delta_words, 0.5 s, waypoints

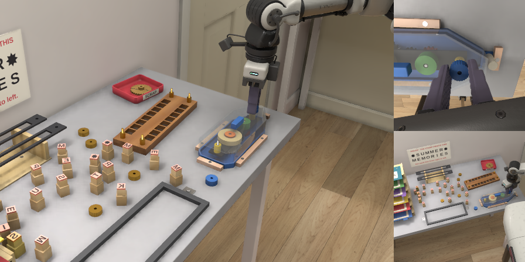R 159 546 993, 0 100 0, 29 0 96, 23. Camera 602, 3 53 85, 100 -5 0

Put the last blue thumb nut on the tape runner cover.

R up 3 tipaway 0 open 10
